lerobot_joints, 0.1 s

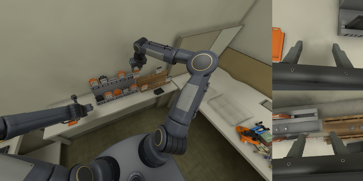R joints 27 31 48 80 -49 70 24, 570 -254 233, 29 0 -96, 0 -100 0, 53. L joints 17 29 28 127 77 -33 93, 471 184 73, 54 1 -84, 2 -100 -1, 65. Torso joints 496. Base. Camera 43 -30 684, 58 -24 -78, -39 -92 0
{"right_j1.pos": 27.5, "right_j2.pos": 31.5, "right_j3.pos": 47.7, "right_j4.pos": 80.3, "right_j5.pos": -49.1, "right_j6.pos": 70.3, "right_j7.pos": 24.5, "right_grip.pos": 48, "left_j1.pos": 17.4, "left_j2.pos": 28.8, "left_j3.pos": 27.6, "left_j4.pos": 126.6, "left_j5.pos": 77.0, "left_j6.pos": -33.3, "left_j7.pos": 93.4, "left_grip.pos": 59, "t1.pos": 496.2, "forward.pos": 0.0, "left.pos": 0.0, "turn_left.pos": 0.0}

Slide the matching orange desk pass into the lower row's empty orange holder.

{"right_j1.pos": 23.5, "right_j2.pos": 30.3, "right_j3.pos": 47.6, "right_j4.pos": 85.3, "right_j5.pos": -49.7, "right_j6.pos": 68.9, "right_j7.pos": 31.6, "right_grip.pos": 43, "left_j1.pos": 24.6, "left_j2.pos": 28.0, "left_j3.pos": 31.6, "left_j4.pos": 119.1, "left_j5.pos": 106.1, "left_j6.pos": -35.0, "left_j7.pos": 60.3, "left_grip.pos": 59, "t1.pos": 497.2, "forward.pos": 0.0, "left.pos": 0.0, "turn_left.pos": 0.0}
